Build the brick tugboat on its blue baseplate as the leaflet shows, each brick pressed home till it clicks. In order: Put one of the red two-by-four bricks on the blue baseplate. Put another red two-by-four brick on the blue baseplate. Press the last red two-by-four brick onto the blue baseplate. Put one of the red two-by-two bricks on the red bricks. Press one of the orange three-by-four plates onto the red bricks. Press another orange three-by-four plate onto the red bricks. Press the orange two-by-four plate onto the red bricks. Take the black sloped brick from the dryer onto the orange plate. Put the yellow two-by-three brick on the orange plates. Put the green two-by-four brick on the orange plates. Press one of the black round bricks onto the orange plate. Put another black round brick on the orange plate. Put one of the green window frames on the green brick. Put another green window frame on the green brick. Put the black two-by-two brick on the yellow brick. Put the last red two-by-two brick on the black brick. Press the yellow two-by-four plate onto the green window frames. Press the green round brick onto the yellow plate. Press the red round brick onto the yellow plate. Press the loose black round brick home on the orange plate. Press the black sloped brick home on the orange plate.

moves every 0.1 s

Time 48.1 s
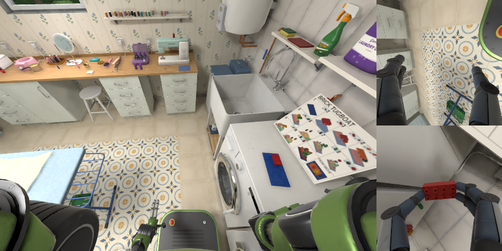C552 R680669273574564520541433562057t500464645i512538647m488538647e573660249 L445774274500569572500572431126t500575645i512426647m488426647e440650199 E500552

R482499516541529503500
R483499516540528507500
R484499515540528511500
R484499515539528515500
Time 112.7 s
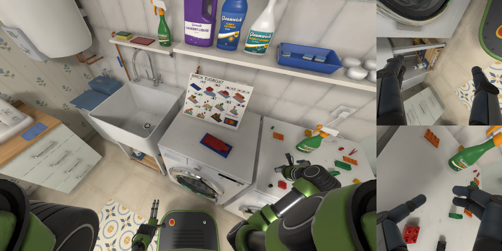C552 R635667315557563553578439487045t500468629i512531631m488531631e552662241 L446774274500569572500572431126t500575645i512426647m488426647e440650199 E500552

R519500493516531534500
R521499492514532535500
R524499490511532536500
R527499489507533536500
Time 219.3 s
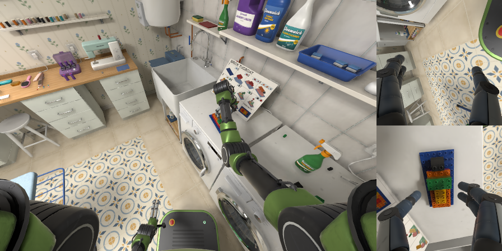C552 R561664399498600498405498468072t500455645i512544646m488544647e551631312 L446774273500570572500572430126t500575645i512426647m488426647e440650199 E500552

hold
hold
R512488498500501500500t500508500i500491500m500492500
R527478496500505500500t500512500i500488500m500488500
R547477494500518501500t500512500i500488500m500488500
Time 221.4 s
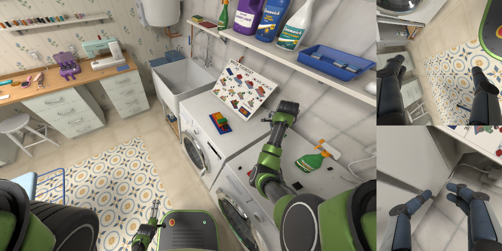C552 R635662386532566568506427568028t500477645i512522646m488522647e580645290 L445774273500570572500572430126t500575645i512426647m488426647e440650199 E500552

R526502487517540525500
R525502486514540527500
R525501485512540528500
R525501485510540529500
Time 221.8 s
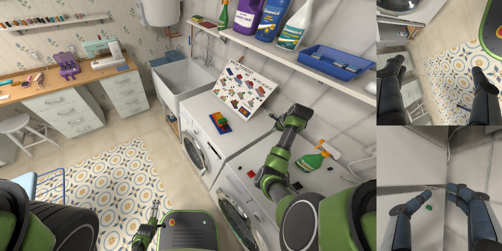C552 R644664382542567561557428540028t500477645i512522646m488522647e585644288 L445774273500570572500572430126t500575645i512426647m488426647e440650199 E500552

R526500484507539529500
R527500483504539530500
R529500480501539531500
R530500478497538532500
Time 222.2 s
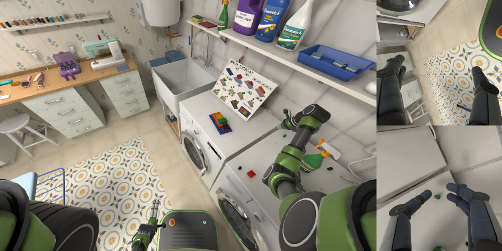C552 R653664377542578547586449508028t500477645i512522646m488522647e593641289 L445774273500570572500572430126t500575645i512426647m488426647e440650199 E500552

R532501476494537532500
R534501473490536532500
R535501469487536532500
R536501466483534530500
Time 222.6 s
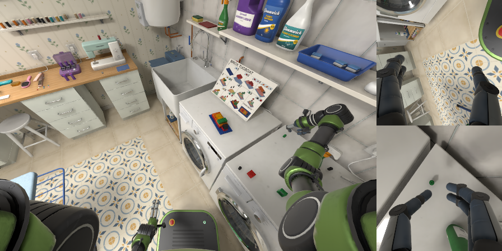C552 R664666368524594523594483470028t500477645i512522646m488522647e606630291 L445774273500570572500572430126t500575645i512426647m488426647e440650199 E500552

R537501463482532528500
R535502460486536521500
R533502457492542513500
R531503455497547505500
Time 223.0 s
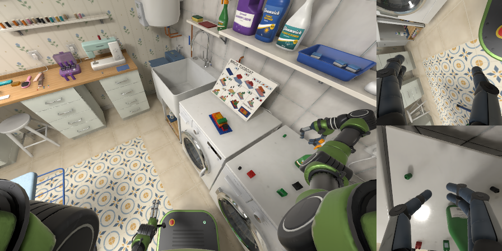C552 R677667352500600500571500430028t500477645i512522646m488522647e619617290 L445774273500570572500572430126t500575645i512426647m488426647e439650199 E500552

R532503454500549501500
R533503452500550500500
R535504451500550500500
R537505448500548500500
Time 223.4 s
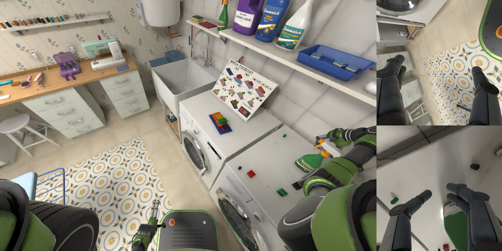C552 R689668337499600500520500402028t500477645i512522646m488522647e619627279 L445774274500570572500572430126t500575645i512426647m488426647e440650199 E500552

R538507447500545500500
R533511452500533499500
R527515461500520499500
R516513476500509499500
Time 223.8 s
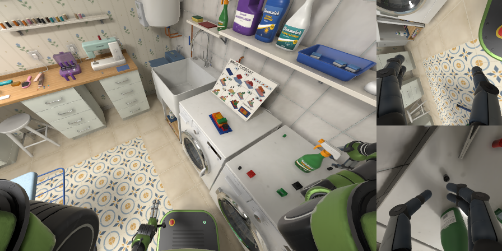C552 R700673321499600501483500401028t500477645i512522646m488522647e619631271 L445774274500569572500572431126t500575645i512426647m488426647e439650199 E500552

hold
R501502497
hold
hold
hold
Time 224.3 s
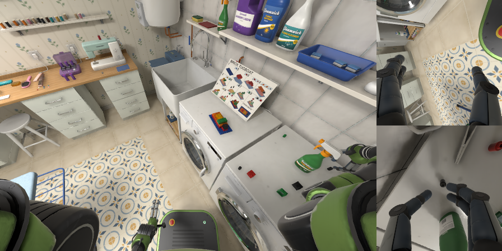C552 R701674320500600500481500402028t500477645i512522646m488522647e619631269 L445774274500570572500572430126t500575645i512426647m488426647e439650199 E500552

hold
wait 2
R498511497
R497522494
R497529494
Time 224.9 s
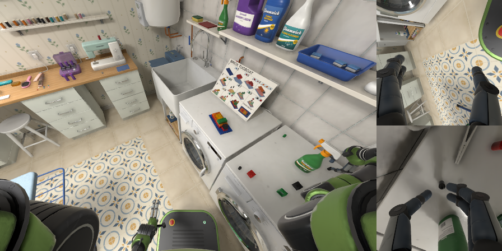C552 R701679319499600500481500402028t500477645i512522646m488522647e619632269 L445774274500570572500572430126t500575645i512426647m488426647e439650199 E500552

R498524496
R499515499
hold
hold
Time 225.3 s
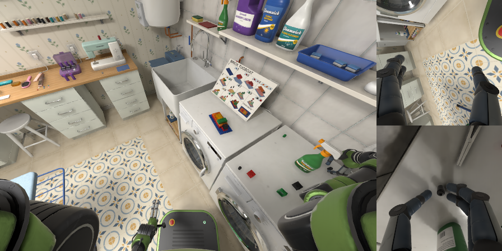C552 R701684318500600500481500402028t500477645i512522646m488522647e618633268 L445774274500570572500572430126t500575645i512426647m488426647e439650199 E500552

hold
Rt500504500i500496500m500496500
Rt500505500m500495500
Ri500496500m500495500
Rt500505500i500496500m500495500
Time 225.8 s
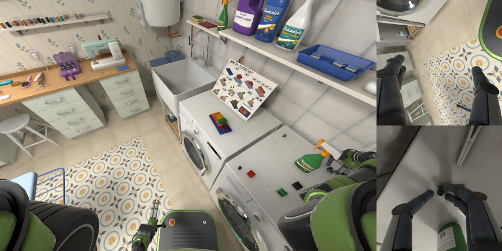C552 R701684318500600500481500402019t500481645i512518646m488517647e618633268 L445774274500570572500572430126t500575645i512426647m488426647e439650199 E500552

Rt500505500i500496500m500495500
Ri500496500m500495500
Rt500505500i500496500m500495500
Rt500505500i500496500m500495500
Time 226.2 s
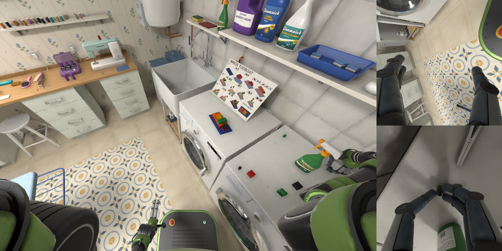C552 R701684318500600500481500402009t500486645i512514647m488512647e618633268 L445774274500570572500572430126t500575645i512426647m488426647e439650199 E500552

Rt500505500i500495500m500495500
Rt500499500i500501500m500495500
Rm500495500
Rt500505498i500496498m500498499
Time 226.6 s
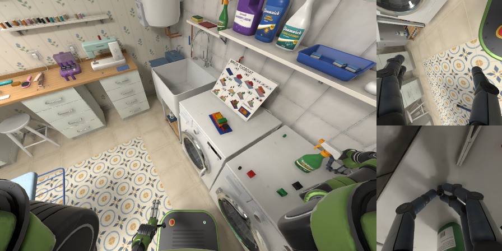C552 R701684318500600500481500402007t500486646i512515647m488507647e618633268 L445774274500570572500572430126t500575645i512426647m488426647e439650199 E500552

Rt500510496i500492497m500496497
hold
R499498499m500496498
R499495499t500506498i500491497m500498499
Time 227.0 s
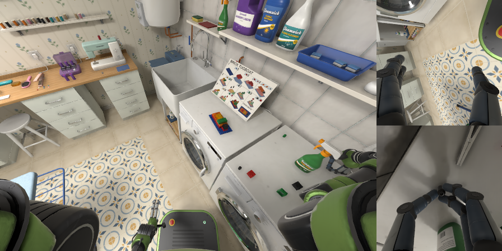C552 R701684318500600500481500402002t500490645i512515647m488504645e618633268 L445774274500570572500572430126t500575645i512426647m488426647e439650199 E500552

R499491499m500499500
R499485499i500490497m500501500
R499480499
R499474499
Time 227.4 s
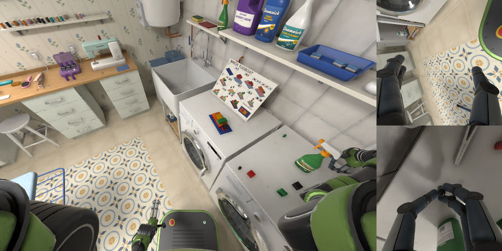C552 R701680318500600500481500402002t500490645i512515647m488504645e618633268 L445774274500570572500572430126t500575645i512426647m488426647e439650199 E500552

R499472500
R499478500
R499487500
hold
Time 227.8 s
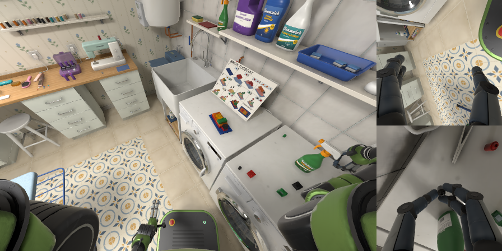C552 R701673318500600500481500402002t500490645i512515647m488504645e619632269 L445774274500570572500572430126t500575645i512426647m488426647e439650199 E500552

Rt500507498i500489496m500500501
hold
Rt500507497i500488495
R499499499 B504505493
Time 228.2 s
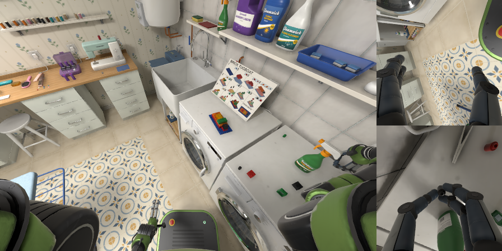C552 R701673318500600500481500402002t500490645i512515647m488504645e619632269 L445774274500570572500572430126t500575645i512426647m488426647e439650199 E500552

B510513479
Rt500507497 B518523463
Ri500487495 B524531450
Rt500508497m500499500 B531538439
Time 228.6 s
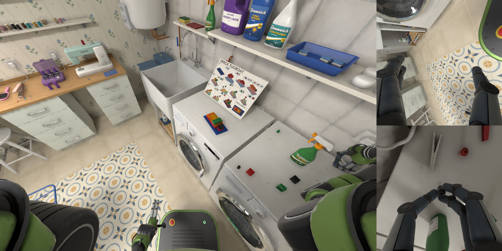C552 R700673319500600500481500402002t500490645i512514647m488504645e619632271 L445774274500569572500572431126t500575645i512426647m488426647e441650197 E500552

B535543430
B538546425
Rt500508496 B538547423
Rt500509496i500486494 B537545425
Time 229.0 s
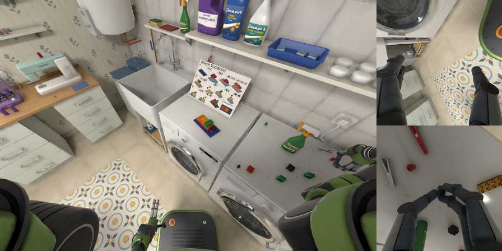C552 R701673318500600500481500402002t500490645i512514647m488504645e620632270 L446774274500569572500572431126t500575645i512426647m488426647e443650196 E500552

B534541431
B530536440
B524530451
B517522464
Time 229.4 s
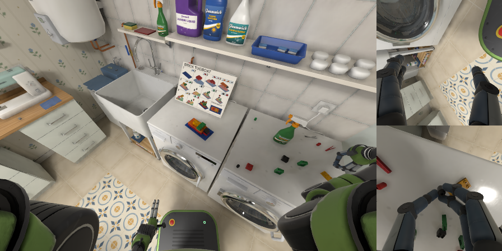C552 R701673318500600500481500402001t500491645i512514647m488504645e620632269 L446774273500570572500572430126t500575645i512426647m488426647e442650197 E500552

B509512480
B504505490
B503506487
B505512472
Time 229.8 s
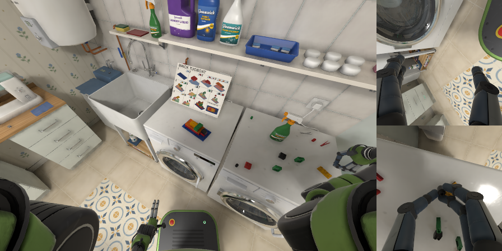C552 R700673318499600500481500402001t500491645i512514647m488504645e618632270 L444774274500569572499572431126t500575645i512426647m488426647e439650198 E500552

B508519456
B512524444
B514529434
B516531427
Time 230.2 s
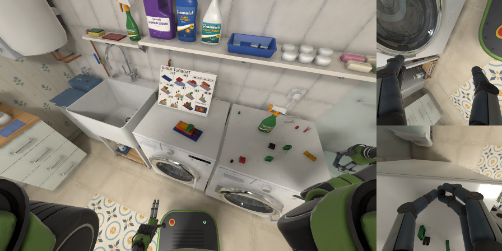C552 R700673318500600500481500402001t500491645i512514647m488504645e619632271 L445774274500569572500572431126t500575645i512426647m488426647e442650197 E500552

B516532423
B517531424
Ri500485494m500501500 B515530427
B514527435
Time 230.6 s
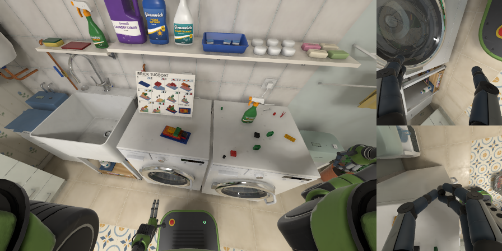C552 R701673318500600500481500402001t500491645i512514647m488504645e619632271 L445774274500570572500572430126t500575645i512426647m488426647e442650197 E500552

B511523445
B509518458
B505512472
B502505487
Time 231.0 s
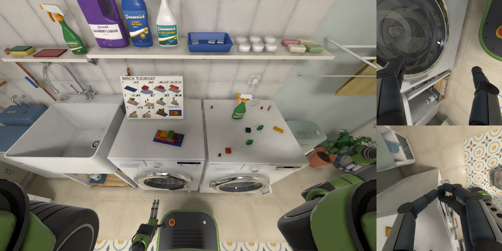C552 R701673318500600500481500402002t500491645i512514647m488504645e620632269 L446774273500570572500572430126t500575645i512426647m488426647e441650198 E500552

hold
hold
hold
R498498499499500499500
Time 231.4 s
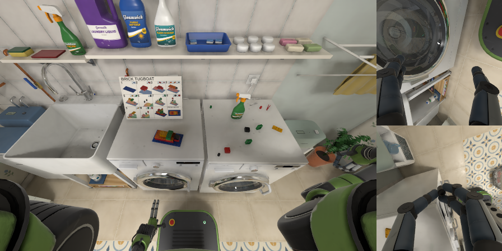C552 R701673318499600500481500402002t500491645i512514647m488504645e618632269 L445774274500569572500572431126t500575645i512426647m488426647e439650199 E500552

hold
hold
hold
hold
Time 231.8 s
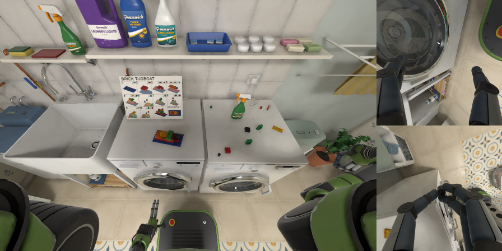C552 R701673318500600499481500402002t500491645i512514647m488504645e619632269 L445774274500570572500572430126t500575645i512426647m488426647e440650199 E500552

R500499500
hold
hold
hold
R481496504500499500500
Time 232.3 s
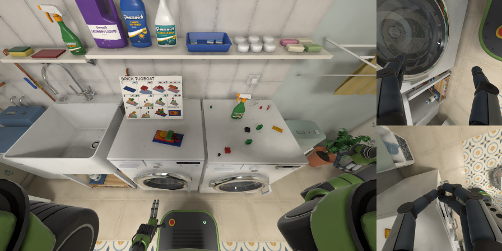C552 R701673318500600499481500402002t500491645i512514647m488504645e619632269 L445774274500570572500572430126t500575645i512426647m488426647e439650199 E500552

R462494509500496500500
R440493514500485500500
R428494518500473500500
R421495519499461500500
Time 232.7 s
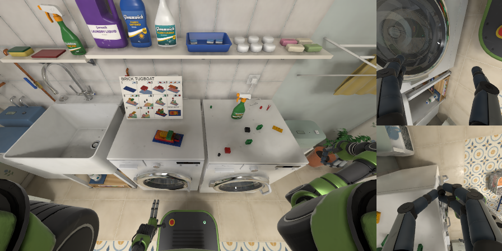C552 R681671323501600500501500400002t500491645i512514647m488504645e609640269 L445774274500570572500572430126t500575645i512426647m488426647e440650199 E500552

R418497520500455499500
R417497520503454496500
R416498519508456492500
R415497519514458488500
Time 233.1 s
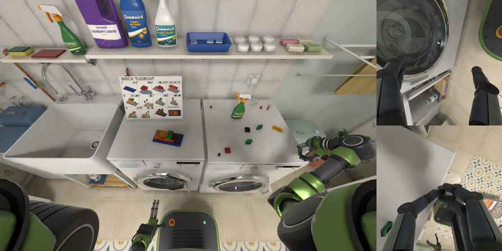C552 R657670329506600504545501411002t500491645i512514647m488504645e595649269 L445774274500570572500572430126t500575645i512426647m488426647e439650199 E500552

R414498518518460485500
R415497518520460483500
R416498518520459481500
R419498518518459479500
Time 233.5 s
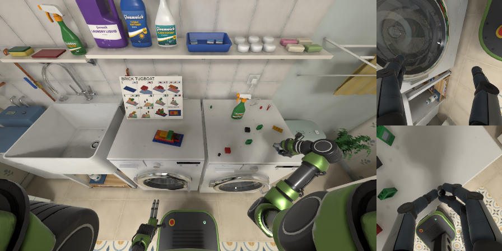C552 R626669337519592534585502447002t500491645i512514647m488504645e576658260 L445774274500570572500572430126t500575645i512426647m488426647e440650199 E500552

R423499517517459477500
R429499516515459475500
R435499514513459474500
R442499513510461472500
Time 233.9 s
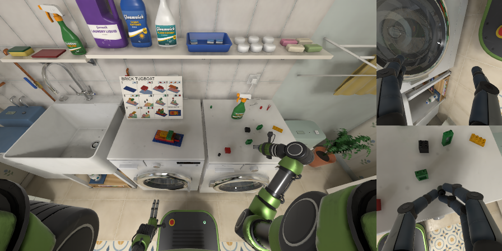C552 R603669343522578558597480490002t500491645i512514647m488504645e561661250 L446774274500570572500572430126t500575645i512426647m488426647e440650199 E500552

R447499511508462470500
R452499510506463468500
R456499509505463467500
R461499509503464466500
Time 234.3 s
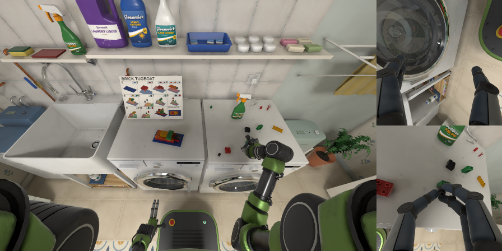C552 R586668347521565573579444527002t500491645i512514647m488505645e556662243 L446774274500570572500572430126t500575645i512426647m488426647e440650199 E500552

R464500508502465466500
R467499508500465465500
R468500507499465465500t500508497i500486494
R470499507498465464500
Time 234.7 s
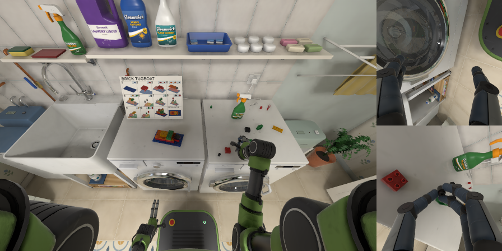C552 R575668350514557581533421551002t500491645i512514647m488505645e555662240 L446774274500569572500572431126t500575645i512426647m488426647e440650199 E500552

R470499507497466465500
R471498507495466465500
R470498508494466465500
R469498508493465465500
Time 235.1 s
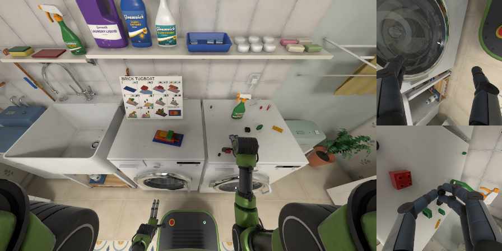C552 R565667353505558581477421557002t500490645i512514647m488504645e556662241 L446774274500569572500572431126t500575645i512426647m488426647e440650199 E500552

R468498508492465466500
R466498509490465466500
R464498510489465467500
R460498511487464468500
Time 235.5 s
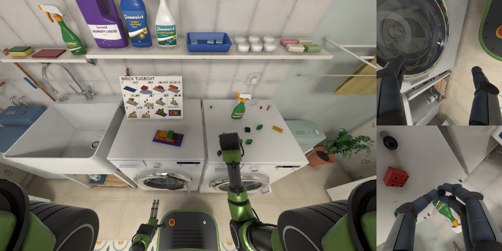C552 R553667356497567574428447544002t500490645i512514647m488504645e555662247 L446774274500569572500572431126t500575645i512426647m488426647e440650199 E500552

R457497512486464470500
R451497514484463472500
R446496515483462473500
R440496517481461476500
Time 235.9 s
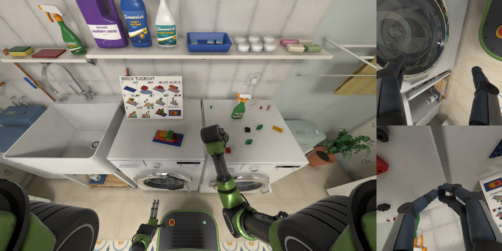C552 R536667360493581557402482513002t500490645i512514647m488504645e551660258 L446774274500570572500572430126t500575645i512426647m488426647e440650199 E500552

R435496518479461479500
R429496520477461482500
R425496521475461484500
R421496522473461487500
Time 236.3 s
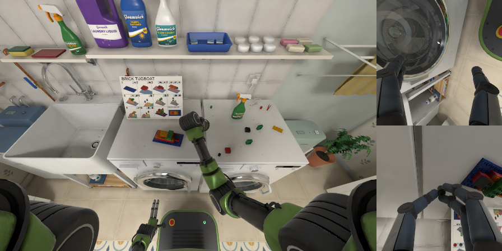C552 R512666367492595529405501469002t500490645i512514647m488504645e538654276 L446774274500570572500572430126t500575645i512426647m488426647e440650199 E500552

R419496523471462490500
R418495523473462492500
R419495522478461493500
R419495521487457495500
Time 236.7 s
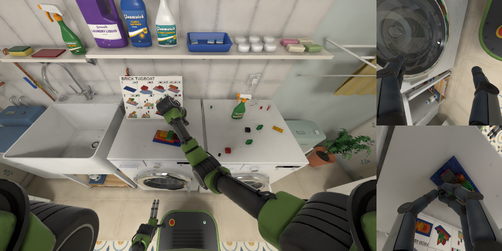C552 R487665373497600498424496435002t500490645i512514647m488504645e521637295 L446774273500570572500572430126t500575645i512426647m488426647e440650199 E500552

R420497519494455498500
R423500518498457501500
R429505517500463502500
R444515513501474502500
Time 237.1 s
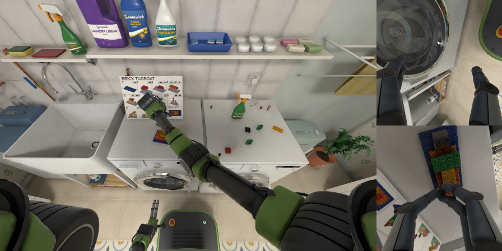C552 R458666380504600491469493405002t500490645i512514647m488504645e507622302 L446774273500570572500572430126t500575645i512426647m488426647e441650199 E500552

R461522509501484502500
R480520505
R492511502
hold
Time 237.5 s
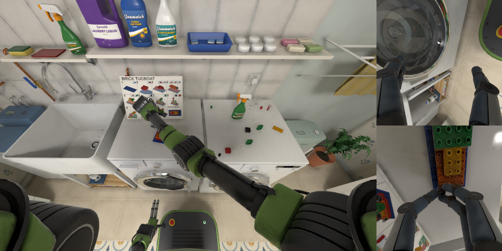C552 R451671382504600492478493403002t500490645i512514647m488504645e502613304 L446774273500570572500572430126t500575645i512426647m488426647e441650199 E500552

hold
hold
hold
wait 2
R503499499
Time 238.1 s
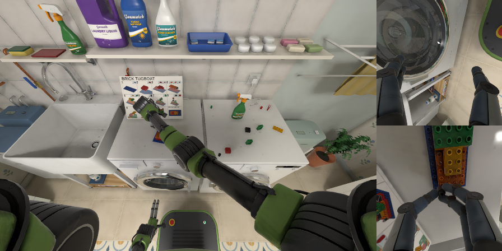C552 R451672382503600492478493403002t500490645i512514647m488504645e502614304 L446774273500570572500572430126t500575645i512426647m488426647e441650199 E500552

hold
hold
hold
R500507497
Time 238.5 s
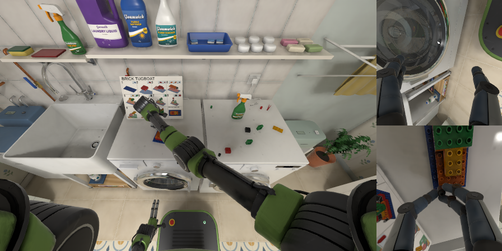C552 R451671382503600492478493403002t500490645i512514647m488504645e503614304 L446774273500570572500572430126t500575645i512426647m488426647e441650199 E500552

R500512495
R500512494499500501500
R501506496
hold
